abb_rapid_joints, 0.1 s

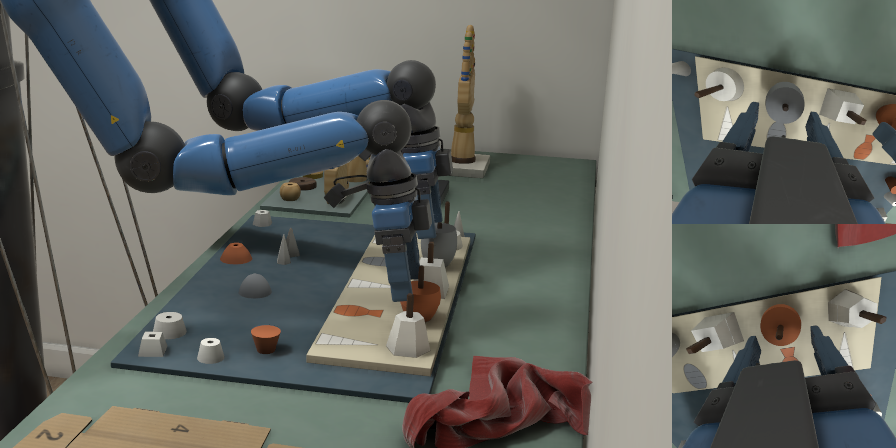R joints -12 23 82 -2 -95 12, 599 -110 835, 18 0 -98, 0 -100 0, 73. L joints -14 25 83 -2 -98 13, 603 99 854, 17 0 -99, 0 -100 0, 69. Torso joints 666. Base. Camera 789 -1463 1382, -20 93 -32, 98 22 1
T_ROB_R: MoveAbsJ [-12.4,22.7,82.2,-2.1,-94.9,11.9], vmax, fine, tool0;
T_ROB_R: g_MoveTo 73.1;
T_ROB_L: MoveAbsJ [-13.6,24.6,82.8,-2.4,-97.8,13.0], vmax, fine, tool0;
T_ROB_L: g_MoveTo 69.1;
Set_torso [666.3];
Set_base [0.0,0.0,0.0];

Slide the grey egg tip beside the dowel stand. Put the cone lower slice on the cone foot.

T_ROB_R: MoveAbsJ [-12.5,15.1,94.0,-2.6,-98.0,11.8], vmax, fine, tool0;
T_ROB_R: g_MoveTo 67.1;
T_ROB_L: MoveAbsJ [-15.7,19.8,90.4,-2.3,-100.5,12.7], vmax, fine, tool0;
Set_base [-0.1,0.0,0.0];
